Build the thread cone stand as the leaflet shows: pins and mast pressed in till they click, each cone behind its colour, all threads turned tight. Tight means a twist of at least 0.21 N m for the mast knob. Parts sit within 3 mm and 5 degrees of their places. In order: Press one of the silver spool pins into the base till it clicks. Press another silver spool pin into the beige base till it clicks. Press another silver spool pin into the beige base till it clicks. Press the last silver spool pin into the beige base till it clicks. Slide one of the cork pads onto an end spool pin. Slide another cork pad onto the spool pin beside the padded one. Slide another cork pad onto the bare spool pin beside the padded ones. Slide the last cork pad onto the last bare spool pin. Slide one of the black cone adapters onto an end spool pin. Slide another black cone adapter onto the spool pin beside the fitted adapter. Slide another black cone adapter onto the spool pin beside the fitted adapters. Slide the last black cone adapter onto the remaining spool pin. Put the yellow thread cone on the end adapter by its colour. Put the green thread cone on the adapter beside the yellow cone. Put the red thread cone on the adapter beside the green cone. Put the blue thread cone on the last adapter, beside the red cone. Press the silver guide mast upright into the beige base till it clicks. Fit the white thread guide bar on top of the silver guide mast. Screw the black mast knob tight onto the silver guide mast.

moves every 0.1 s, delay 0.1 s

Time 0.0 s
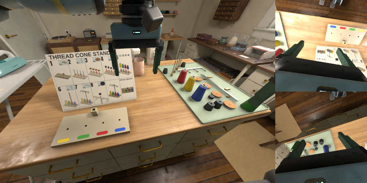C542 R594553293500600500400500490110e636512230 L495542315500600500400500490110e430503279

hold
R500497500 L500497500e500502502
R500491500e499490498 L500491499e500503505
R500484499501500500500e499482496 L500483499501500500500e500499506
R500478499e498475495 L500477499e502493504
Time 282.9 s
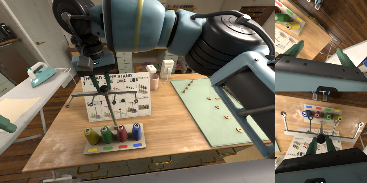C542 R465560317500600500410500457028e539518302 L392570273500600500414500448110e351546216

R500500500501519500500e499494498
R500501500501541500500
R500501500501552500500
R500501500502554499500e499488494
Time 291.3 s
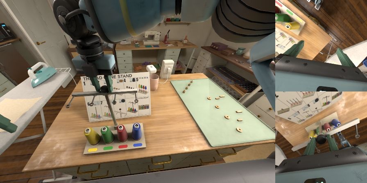C542 R465561317500600500600500495039e535498288 L392570273500600500414500448110e352546216

R500500501499446501500
R500500500499446501500
R500500500499446500500
R500500500499447500500e501509507
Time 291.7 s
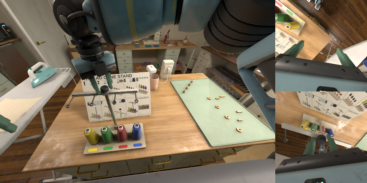C542 R465561317500600500572500570039e538503293 L392570273500600500414500448110e352546216

R500500500499447500500
R500499500499446500500
R499499500499446500500
R500500500499446500500
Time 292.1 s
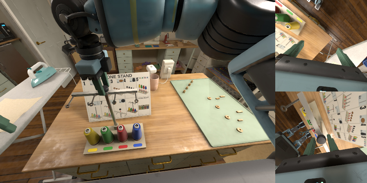C542 R465560317500600500498500600039e539508296 L392570273500600500414500448110e352545216

R500501500498446500500
R500501500498447500500e500509505
R500500500499447500500
R500499500499446500500
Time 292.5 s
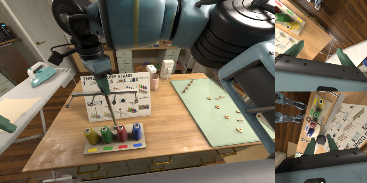C542 R465561317500600500425500566039e539513299 L392570273500600500414500448110e352545216

R500500500499446500500
R500500501499446500500
R500500500499453500500
R499500500499474500500
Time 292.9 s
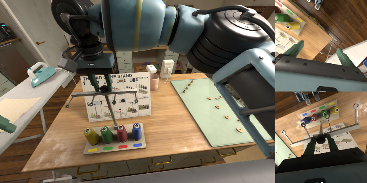C542 R465560317500600500401500490039e539517301 L392569273500600500414500448110e352545216

R499501500500492500500
R500500500
R501500500500500500461
hold
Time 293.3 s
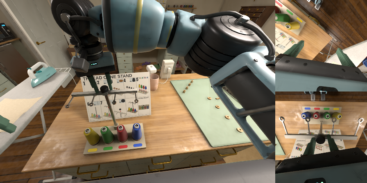C542 R465561317500600500406500467039e539519302 L392569273500600500414500448110e352545216

R500500500
hold
R499500500500507500500
R499500500501528500500e500491496
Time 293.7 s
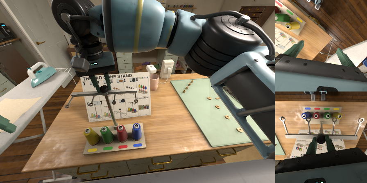C542 R465560317500600500406500467028e539519302 L392569273500600500414500448110e351545216

R499500500501547500500
R499500500501554500500
R499500500501554500500
R499501500502554500500
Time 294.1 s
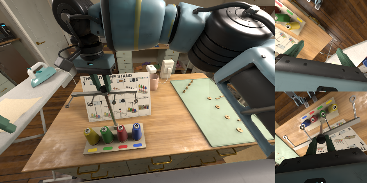C542 R465560317500600500403500526028e539515300 L392569273500600500414500448110e351545216

R499501500502555499500e499487493
R499501500501555500500
R499501500502555500500
R499501500502555500500
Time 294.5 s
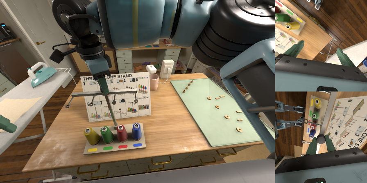C542 R465561317500600500454501589028e539511298 L392570273500600500414500448110e351546216

R499501500502554500500e498486491
R499501500502554500500
R499501500502555499500
R499501500502555499500
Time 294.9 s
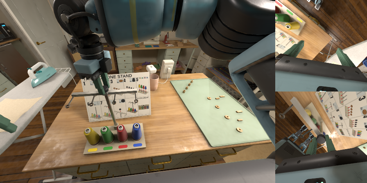C542 R465561317500600499535501594028e538506295 L392570273500600500414500448110e351546216

R500501500502554499500
R500501500502554498500e492486487
R500502500502555498500
R500502500502555498500
